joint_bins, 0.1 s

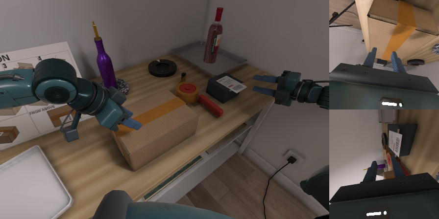R joints 44 90 -71 85 17 34 -36, 509 -491 884, 86 45 -25, -14 -26 -96, 40. L joints 93 35 -94 116 83 -53 15, 422 -13 907, 20 -53 -82, 94 35 0, 42. Torso joints 304. Base. Head -15 44. Camera 108 -21 1236, 70 -19 -69, -26 -97 0

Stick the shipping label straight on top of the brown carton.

124 126 126 129 145 118 122 92 128 128 128 128 128 128 128 96 128 128 128 128 128 128
